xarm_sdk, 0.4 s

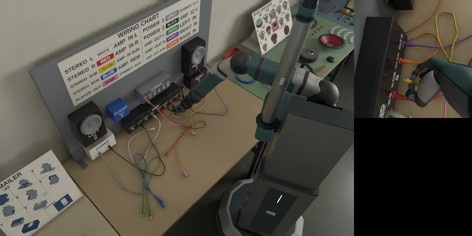R 112 689 46, -32 83 -45, 50 -26 -83, 0, tips 18 35 107, 22 56 109, 6 45 63. Base. Camera -909 235 1326, 59 24 -77, 37 -93 0
arm.set_servo_cartesian([111.7, 689.5, 45.6, -118.6, -19.5, 31.2])
arm.set_gripper_position(3)
arm.move_thumb(17.7, 35.1, 106.8)
arm.move_index(21.6, 55.9, 108.7)
arm.move_middle(6.2, 44.9, 63.0)
base.move(0.0, 0.0, 0.0)

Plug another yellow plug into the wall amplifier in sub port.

arm.set_servo_cartesian([114.5, 695.6, 43.5, -118.5, -19.6, 31.2])
arm.set_gripper_position(0)
arm.move_thumb(17.7, 41.1, 103.6)
arm.move_index(20.4, 48.9, 104.7)
arm.move_middle(6.2, 44.9, 62.0)
